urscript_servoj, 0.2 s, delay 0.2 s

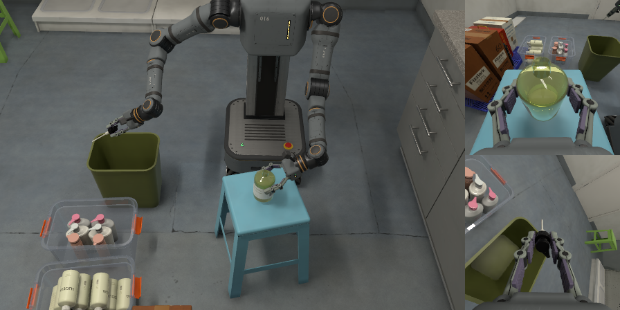R joints -20 60 93 2 -82 -125, 347 -674 529, 0 -82 -57, -61 -44 65, 27. L joints 32 -6 53 60 -71 -86, 627 -35 540, 24 -87 -42, -96 -27 0, 80. Torso joints 408. Camera 1706 -129 1844, -68 -2 -73, -3 100 0
servoj([-0.3572, 1.0412, 1.6211, 0.0398, -1.4234, -2.1760]) # right
rq_move(189) # right
servoj([0.5555, -0.1002, 0.9305, 1.0519, -1.2358, -1.5030]) # left
rq_move(63) # left
set_torso([0.408])

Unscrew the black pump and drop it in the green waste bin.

servoj([-0.7979, 1.2689, 1.7457, -0.0296, -1.1305, -1.8699]) # right
rq_move(255) # right
servoj([0.5523, -0.1003, 0.9380, 1.0505, -1.2371, -1.4996]) # left
rq_move(87) # left
